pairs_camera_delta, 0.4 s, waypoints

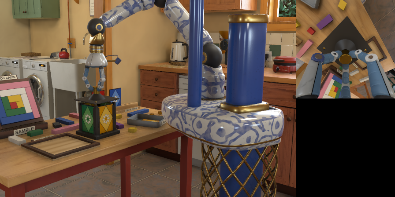R -217 -45 1511, -2 98 18, -38 16 -91, 21, tips 0 -19 145, 15 9 145, -16 9 145. Base. Camera 441, 0 -98 -19

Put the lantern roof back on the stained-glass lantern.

position x=+1 y=+2 z=+0 grip=-15 thumb thumb_x=+0 thumb_y=+8 thumb_z=-3 index index_x=-12 index_y=-6 index_z=-6 middle middle_x=+12 middle_y=-8 middle_z=-6 | base forward=+0 left=+0 turn_left=+0.0
